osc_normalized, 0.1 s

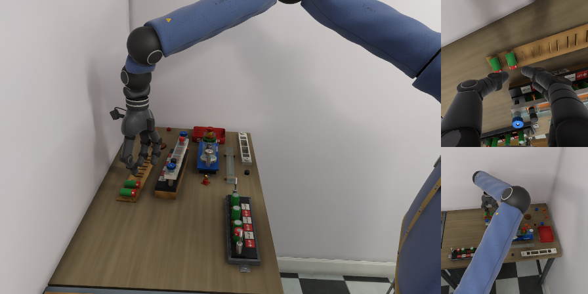R 870 28 86, 0 0 -100, 7 -100 0, 36, tips 0 -23 177, 15 23 178, -15 50 178. Base. Camera 265 726 611, 40 -80 -45, -87 -48 8

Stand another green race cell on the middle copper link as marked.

[0.022, 0.015, -0.053, 0.000, 0.000, 0.000, 0.52, 0.000, 0.000, 0.000, 0.000, 0.000, 0.000, 0.000, 0.000, 0.000, 0.000, 0.000, 0.000]
